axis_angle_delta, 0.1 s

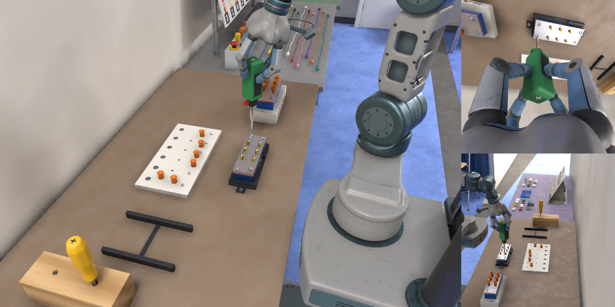R 387 -242 255, 27 8 -96, 50 84 21, 36, tips 0 -28 156, 28 0 157, 0 27 157, -27 0 156. Base. Camera 164 562 654, 26 -73 -63, -94 -33 -1

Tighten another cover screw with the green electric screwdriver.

position: 0.1 0.0 -0.5; rotation: 0.18 -0.47 -0.87 1.1; gripper: 2.1; thumb: 0.0 2.7 -1.5; index: -4.3 -0.3 -3.0; middle: 0.1 -4.1 -2.7; ring: 4.1 -0.3 -2.8
base: 0.0 0.0 0.0
